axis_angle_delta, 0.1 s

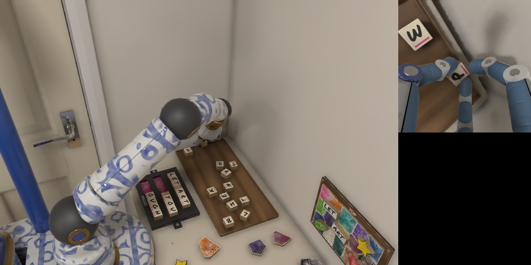R 483 434 52, -8 53 -84, 79 55 28, 20, tips 0 -19 146, 13 8 144, -17 11 146. Camera 203 -620 934, 19 76 -62, 97 -25 -1

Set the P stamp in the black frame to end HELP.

position: -1.4 -1.2 2.0; rotation: -0.26 -0.19 0.95 6.3; gripper: 0.5; thumb: 0.0 0.4 -0.2; index: 0.0 0.0 0.0; middle: 0.4 -0.5 -0.2
